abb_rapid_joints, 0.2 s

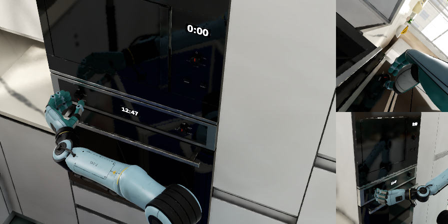R joints -115 -42 37 119 -115 35 26, 211 483 1098, 69 73 -1, -72 68 -15, 26, tips 17 33 148, 25 78 149, 5 76 149, -15 73 145, -32 76 130. Camera 25 -856 2391, 25 66 -71, 93 -36 0
MoveAbsJ [-115.3,-42.4,36.7,119.2,-114.5,35.3,26.4], vmax, fine, tool0;
g_MoveTo 26.3;
Set_thumb [17.2,32.9,148.2];
Set_index [25.1,77.7,148.7];
Set_middle [5.1,76.4,148.8];
Set_ring [-14.8,73.4,144.8];
Set_little [-32.5,76.2,130.1];

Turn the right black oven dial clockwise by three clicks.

MoveAbsJ [-110.2,-47.7,28.6,127.3,-107.9,22.1,14.9], vmax, fine, tool0;
g_MoveTo 42.0;
Set_thumb [17.2,25.4,148.2];
Set_index [25.1,86.1,148.7];
Set_middle [5.1,85.6,148.9];
Set_ring [-14.8,85.8,144.8];
Set_little [-32.5,87.8,130.1];
